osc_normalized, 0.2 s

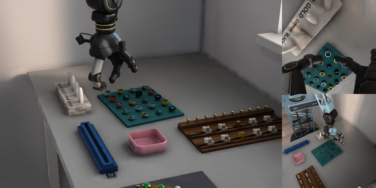R 563 153 829, 2 3 -100, 63 77 4, 36, tips 0 -31 158, 30 124 157, 0 28 160, -30 124 157. Base. Camera 376 -1213 1390, 19 90 -40, 98 -21 0

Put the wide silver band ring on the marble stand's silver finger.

[0.012, -0.009, -0.045, 0.000, 0.000, 0.000, 0.53, 0.000, 0.000, 0.000, 0.000, 0.000, 0.000, 0.000, 0.000, 0.000, 0.000, 0.000, 0.000, 0.000, 0.000, 0.000]
